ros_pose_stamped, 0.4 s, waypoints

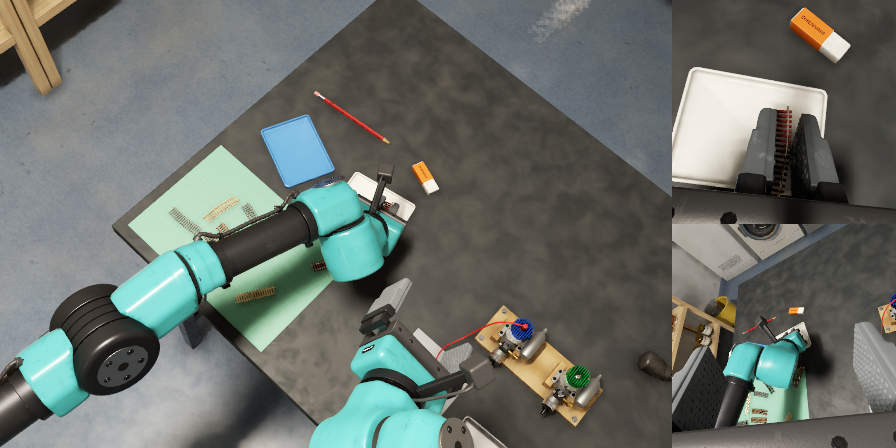R 660 -266 408, 91 7 -40, -10 -91 -40, 94. L 919 -112 46, 75 4 -66, 4 -100 -1, 15. Camera 376 -253 1234, 37 15 -92, 54 -84 8
right_pose: {position: {x: 0.6604, y: -0.2661, z: 0.4077}, orientation: {x: -0.823, y: 0.156, z: -0.528, w: 0.143}}
right_gripper: {position: 0.0940}
left_pose: {position: {x: 0.9192, y: -0.1118, z: 0.0457}, orientation: {x: -0.912, y: -0.017, z: -0.409, w: 0.015}}
left_gripper: {position: 0.0148}

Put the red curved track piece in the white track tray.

right_pose: {position: {x: 0.6603, y: -0.2661, z: 0.4076}, orientation: {x: -0.823, y: 0.155, z: -0.528, w: 0.144}}
left_pose: {position: {x: 0.9297, y: -0.1132, z: 0.0406}, orientation: {x: -0.905, y: -0.007, z: -0.426, w: 0.007}}
left_gripper: {position: 0.0000}
